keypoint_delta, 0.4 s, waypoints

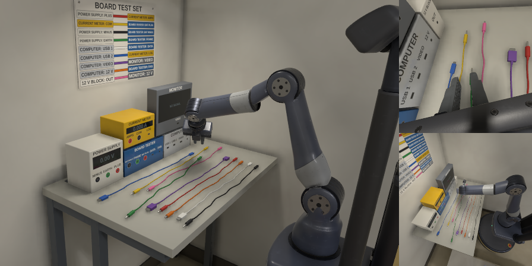R 25 475 1316, 9 75 65, 99 0 -15, 19. Base. Camera 569, 2 32 95, 100 -6 0

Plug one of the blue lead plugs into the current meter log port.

R429549568572497495560497464
